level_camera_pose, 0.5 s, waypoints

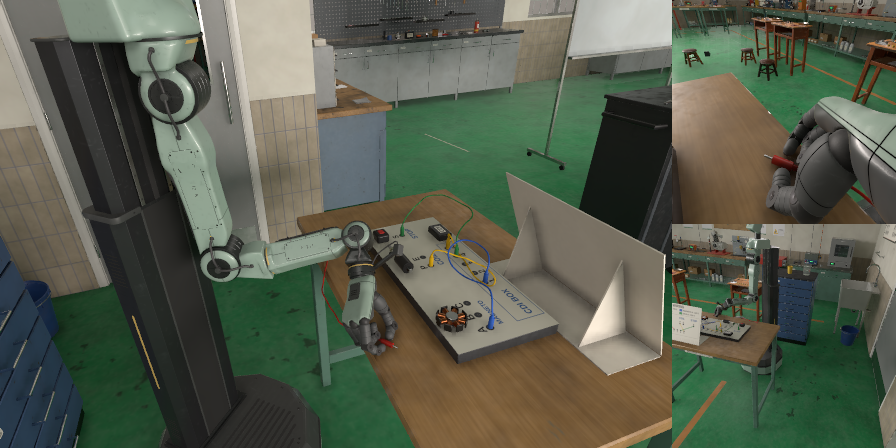R 83 701 698, 46 84 -30, -54 0 -84, 10, tips 23 35 128, 24 77 131, 8 52 90, -13 48 80. Base. Camera 700, -2 48 88, 100 5 0
R521675425546584470446500416010t500500500i500500500m500500500r500500500 B500500500

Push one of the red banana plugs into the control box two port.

R521676425546584470446500416004t500504500i501495500
